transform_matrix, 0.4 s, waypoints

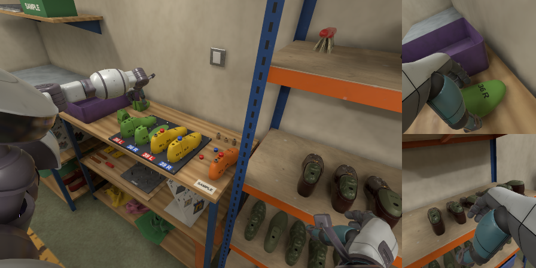R 689 -281 1082, 39 58 -72, 90 -38 19, 80, tips 21 8 153, 30 108 155, 6 108 154. L 615 918 900, 19 8 -98, 41 -91 0, 80, tips 21 -8 153, 30 -108 155, 6 -109 155. Base. Camera 268 -335 1514, 47 68 -57, 84 -54 4
right matrix: 0.160 0.905 0.394 0.689 0.724 -0.379 0.577 -0.281 0.671 0.193 -0.715 1.082; gripper: 0.080; thumb: 0.021 0.008 0.153; index: 0.030 0.108 0.155; middle: 0.006 0.108 0.154
left matrix: 0.893 0.409 0.187 0.615 0.400 -0.913 0.085 0.918 0.205 -0.001 -0.979 0.900; gripper: 0.080; thumb: 0.021 -0.008 0.153; index: 0.030 -0.108 0.155; middle: 0.006 -0.109 0.155
base: 0.000 0.000 0.000

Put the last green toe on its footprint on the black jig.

right thumb: 0.022 0.008 0.153
left matrix: 0.869 0.463 0.175 0.612 0.454 -0.886 0.091 0.918 0.197 0.001 -0.980 0.890; gripper: 0.076; thumb: 0.021 -0.009 0.153; index: 0.030 -0.107 0.155; middle: 0.006 -0.107 0.154
